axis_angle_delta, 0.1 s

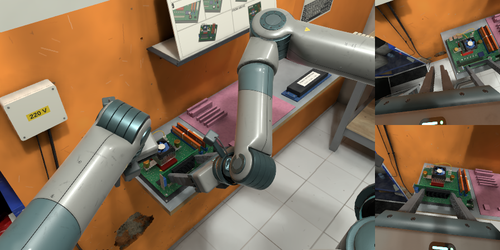R 516 144 914, 76 0 -65, 0 -100 0, 84. L 549 312 990, 40 -7 -91, -17 -98 0, 19. Base. Camera 122 486 1533, 56 -50 -66, -68 -73 -2

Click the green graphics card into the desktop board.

right position: -0.1 0.0 0.1; rotation: -0.49 -0.81 0.32 0.3; gripper: 8.9
left position: -0.1 0.0 0.0
base: 0.0 0.0 0.0
